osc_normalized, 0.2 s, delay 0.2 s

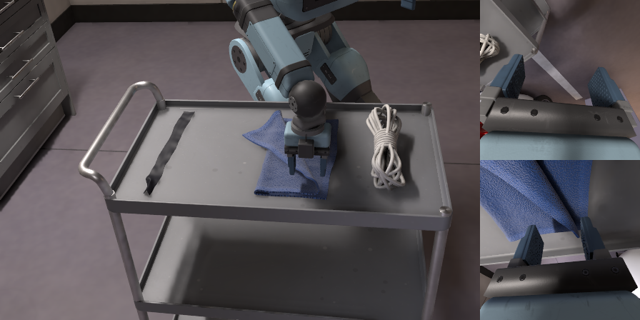R 692 -610 910, 0 0 -100, 72 70 -1, 56. L 547 -97 1114, 0 0 -100, 0 100 0, 94. Camera 1468 -1269 1680, -69 43 -59, 58 81 -8

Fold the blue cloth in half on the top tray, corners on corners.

[-0.286, 0.026, 0.053, 0.003, 0.006, 0.114, -0.19, 0.000, 0.000, 0.000, 0.000, 0.000, 0.000, -1.00]
